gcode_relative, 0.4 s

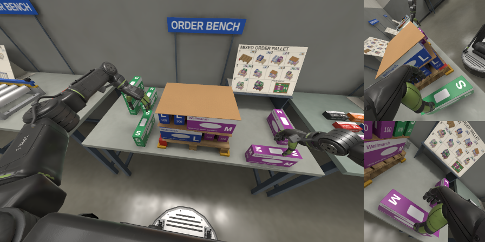R 472 -416 151, 0 -2 -100, 100 1 0, 68, tips 15 5 125, 21 88 125, 4 88 125, -13 89 122, -28 91 108. L 573 311 213, 0 0 -100, -2 100 0, 68, tips 15 -5 125, 21 -88 125, 4 -88 125, -13 -89 122, -28 -90 109. Base. Camera 102 10 657, 67 9 -73, 14 -99 0

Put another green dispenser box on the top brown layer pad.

T2 G91 G1 X-0.7 Y4.2 Z-52.8 A0.3 B-0.3 C-1.7 S67.4
